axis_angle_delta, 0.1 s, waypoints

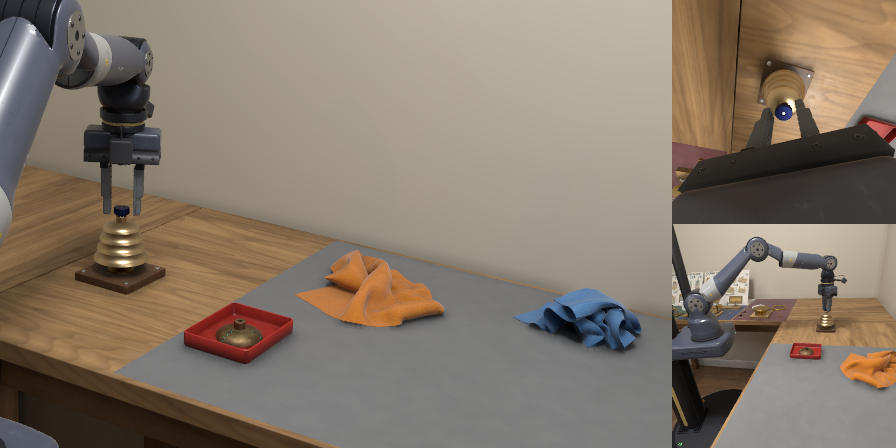R 684 71 919, -1 0 -100, 33 -94 0, 33. Base. Camera -688 -541 1403, 93 19 -31, 22 -97 8

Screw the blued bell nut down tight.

position: 0.0 0.0 0.1; rotation: -0.44 -0.81 0.40 0.4
base: 0.0 0.0 0.0
